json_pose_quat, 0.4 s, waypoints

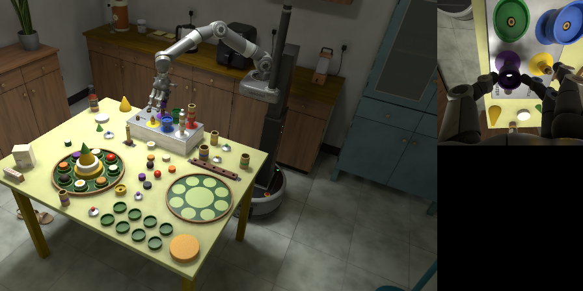R 545 502 1056, 0 6 -100, 4 100 6, 44, tips 0 -36 176, 30 94 176, 0 31 178, -30 95 176. Base. Camera -433 2090 2133, 27 -75 -60, -92 -39 8
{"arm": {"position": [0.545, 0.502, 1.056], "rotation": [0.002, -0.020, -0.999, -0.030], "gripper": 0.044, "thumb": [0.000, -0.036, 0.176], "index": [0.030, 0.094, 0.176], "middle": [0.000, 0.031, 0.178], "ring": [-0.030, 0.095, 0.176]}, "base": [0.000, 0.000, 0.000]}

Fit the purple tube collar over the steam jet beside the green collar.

{"arm": {"position": [0.545, 0.502, 1.050], "rotation": [-0.003, -0.020, -0.999, -0.027], "gripper": 0.029, "thumb": [0.000, -0.027, 0.174], "middle": [0.000, 0.019, 0.175], "ring": [-0.030, 0.094, 0.177]}}
